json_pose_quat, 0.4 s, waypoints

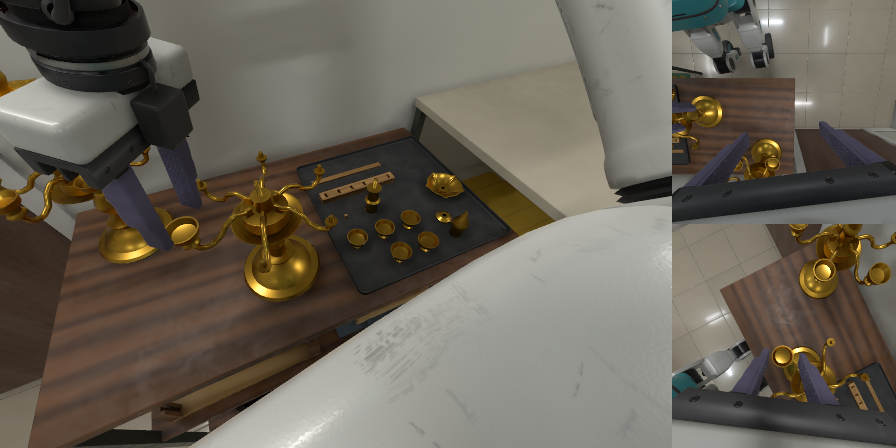R 404 13 236, 12 14 -98, 72 -69 -1, 53. L 450 260 323, 0 0 -100, 0 100 0, 128. Base. Head -32 52. Camera 135 -40 476, 53 -33 -78, -53 -85 0
{"right": {"position": [0.404, 0.013, 0.236], "rotation": [0.041, -0.916, -0.392, -0.081], "gripper": 0.053}, "left": {"position": [0.450, 0.260, 0.323], "rotation": [0.000, 0.001, -1.000, 0.000], "gripper": 0.128}, "base": [0.000, 0.000, 0.000], "head": [-0.558, 0.901]}

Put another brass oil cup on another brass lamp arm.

{"right": {"position": [0.399, -0.031, 0.286], "rotation": [0.063, -0.982, -0.170, -0.060]}, "left": {"position": [0.449, 0.260, 0.323]}, "base": [0.000, 0.000, -0.001], "head": [-0.557, 0.900]}
